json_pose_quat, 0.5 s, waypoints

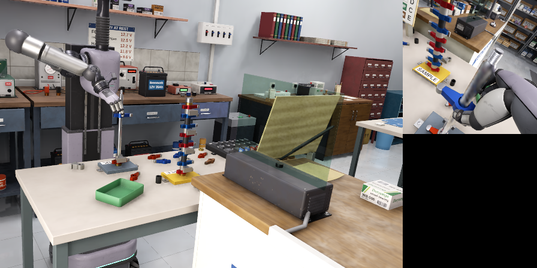R 411 -59 243, -1 43 -90, 100 2 0, 14, tips 12 20 104, 13 56 105, 6 37 53, -8 36 47. Base. Camera 1786 -694 586, -76 59 -26, 59 80 10
{"arm": {"position": [0.411, -0.059, 0.243], "rotation": [0.158, -0.681, -0.698, -0.154], "gripper": 0.014, "thumb": [0.012, 0.020, 0.104], "index": [0.013, 0.056, 0.105], "middle": [0.006, 0.037, 0.053], "ring": [-0.008, 0.036, 0.047]}, "base": [0.000, 0.000, 0.000]}

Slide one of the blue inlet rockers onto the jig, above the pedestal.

{"arm": {"position": [0.411, -0.059, 0.120], "rotation": [0.161, -0.661, -0.717, -0.151], "gripper": 0.000, "thumb": [0.015, 0.034, 0.101], "index": [0.014, 0.042, 0.101], "middle": [0.006, 0.037, 0.054], "ring": [-0.008, 0.035, 0.047]}}
